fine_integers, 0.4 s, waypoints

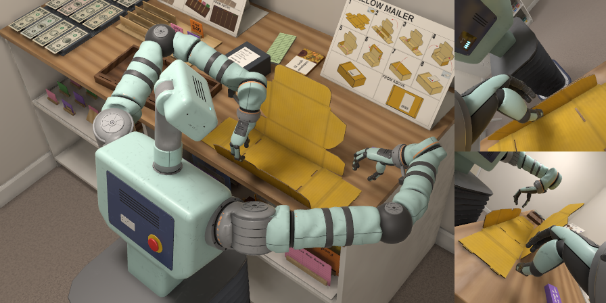R 540 -244 885, -18 33 -93, -4 94 34, 35, tips 13 16 105, 17 63 105, 4 63 105. L 390 62 899, 22 4 -97, 95 19 23, 25, tips 13 -21 105, 18 -58 106, 3 -58 105. Base. Camera -508 -832 2230, 47 50 -72, 67 -74 -8
54005,-24433,88542,1096,-29219,-5041,3485,1269,1587,10459,1744,6342,10531,350,6322,10502,38960,6244,89894,18880,23072,2575,2513,1281,-2059,10471,1766,-5826,10551,337,-5838,10533,0,0,0

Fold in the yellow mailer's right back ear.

54032,-24449,88535,1096,-29225,-5043,3540,1284,1638,10487,1740,6358,10529,354,6362,10489,38048,4338,88902,20783,21027,2640,2526,1265,-2050,10484,1763,-5836,10558,338,-5865,10543,15,-2,0
